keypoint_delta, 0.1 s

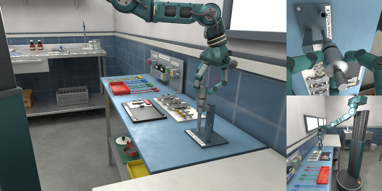R 207 219 712, -27 96 7, -93 -28 24, 41, tips 0 -29 151, 25 14 151, -25 15 151. Base. Camera 406, 0 32 95, 100 0 0

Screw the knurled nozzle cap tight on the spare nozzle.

R500500500496499501504501499t500502501i498499501m503498501 B500500500
